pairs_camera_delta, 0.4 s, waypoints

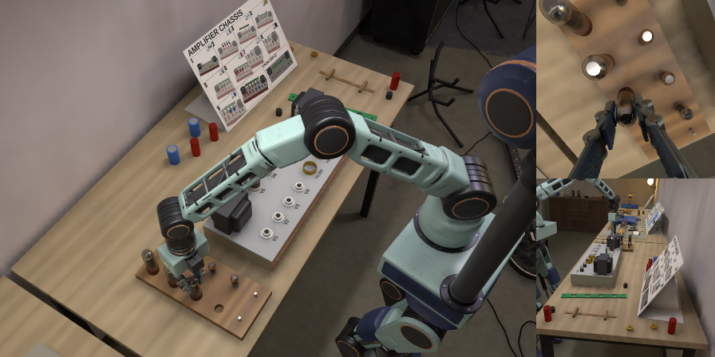R -186 252 1228, 0 62 79, 73 -54 42, 27. Base. Camera 2040, 0 -62 -79

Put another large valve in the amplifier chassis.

position x=+6 y=-24 z=-24 grip=-8
